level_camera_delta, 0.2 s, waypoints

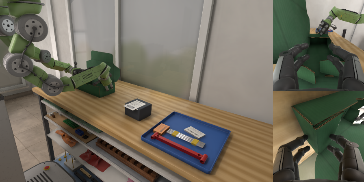R -215 429 1222, -7 66 75, -62 -62 49, 57, tips 19 -35 147, 18 38 147, -18 33 147, -18 -34 146. L -422 410 1391, 78 9 -61, -62 1 -79, 54, tips 19 35 147, 18 -35 147, -18 -34 146, -18 34 146. Base. Camera 508, 1 36 93, 100 -3 0

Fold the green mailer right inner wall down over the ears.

R510512502507507495501t500500500i500501499m500492500r500508500 L498506496499501501502t500501500i500499500m500495501r500509500 B500500500
